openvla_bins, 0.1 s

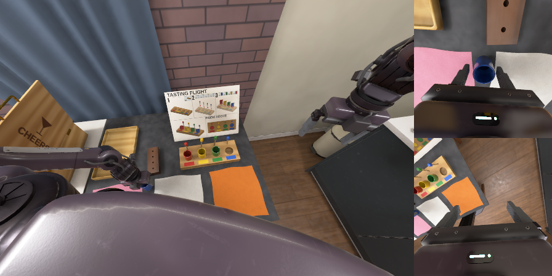R 352 -6 417, 0 55 83, 97 21 -14, 110. L -311 231 690, 0 55 84, 99 -10 6, 62. Base. Camera 750, 0 -55 -83

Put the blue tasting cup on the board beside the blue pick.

128 128 128 128 128 128 255 128 128 128 128 128 128 133 128 128 128
